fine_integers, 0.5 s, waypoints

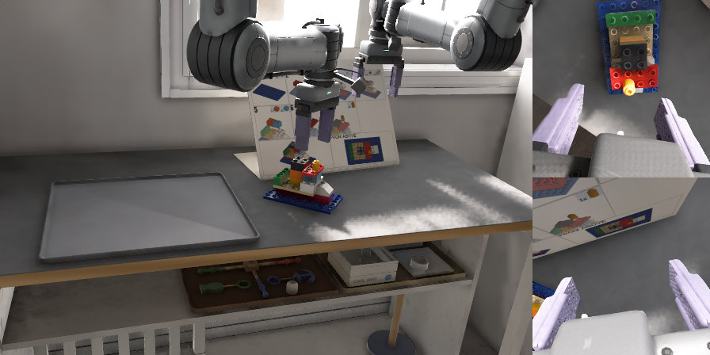R 486 -247 210, 0 0 -100, 0 -100 0, 94. L 307 -11 149, 0 0 -100, 55 -83 0, 74. Base. Camera -666 417 486, 88 -30 -38, -30 -95 6
48586,-24653,20982,31416,1,9,9400,30693,-1110,14947,30076,9068,63,7443,0,0,0

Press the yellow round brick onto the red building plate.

48559,-24619,20954,31433,6,-7,9400,28619,8191,16918,30052,9065,-16,9400,-6,16,2
